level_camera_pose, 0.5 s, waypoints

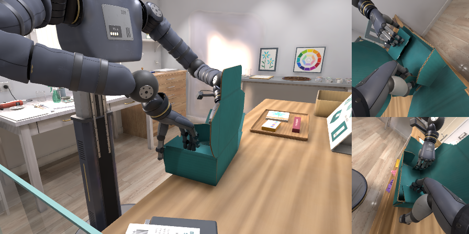R -8 272 564, -1 100 -1, 76 1 65, 83, tips 15 -2 124, 21 96 125, 5 96 125, -12 96 122, -28 97 106. L 161 305 709, 27 95 -18, 53 1 85, 0, tips 18 -44 122, 21 -56 126, 4 -51 124, -12 -47 120, -28 -51 110. Base. Camera 1195, 0 29 96, 100 2 0
R498568391499600499576501565083t500500500i500500500m500500500r500500500l500500500 L540576427527595482553501585000t500500500i500500500m500500500r500500500l500500500 B500500500

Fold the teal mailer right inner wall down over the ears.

R495568398500600500594500535083t500499500m499499501 L540580428525595484553500585000t503469481i499523489m501510495r501503499l500499500
